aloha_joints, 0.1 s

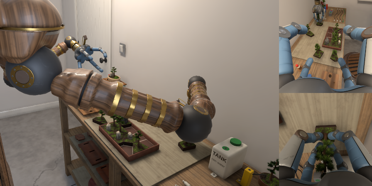R joints 38 71 -87 82 71 -90 95, 769 -211 82, 0 0 -100, 63 -78 0, 27, tips 0 -23 179, 23 0 179, 0 24 179, -23 0 179. L joints 92 49 -66 109 121 -91 77, 538 384 337, 22 -91 -34, -63 -40 67, 131, tips 0 76 179, 76 0 179, 0 -75 179, -76 0 179. Torso joints 398. Base. Camera -12 -808 690, 56 74 -38, 81 -58 6
[1.610, 0.863, -1.149, 1.907, 2.108, -1.583, 1.347, 0.67, 0.000, 0.076, 0.179, 0.076, 0.000, 0.179, 0.000, -0.075, 0.179, -0.076, 0.000, 0.179, 0.663, 1.241, -1.527, 1.434, 1.235, -1.567, 1.655, 0.14, 0.000, -0.023, 0.179, 0.023, 0.000, 0.179, 0.000, 0.024, 0.179, -0.023, 0.000, 0.179, 0.398, 0.000, 0.000, 0.000]

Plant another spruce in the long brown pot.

[1.610, 0.862, -1.149, 1.907, 2.108, -1.583, 1.347, 0.68, 0.000, 0.076, 0.179, 0.075, 0.000, 0.180, 0.000, -0.076, 0.179, -0.076, 0.000, 0.179, 0.663, 1.241, -1.527, 1.434, 1.235, -1.567, 1.655, 0.09, 0.000, -0.018, 0.179, 0.017, 0.000, 0.179, 0.000, 0.018, 0.179, -0.017, 0.000, 0.179, 0.398, 0.000, 0.000, 0.000]
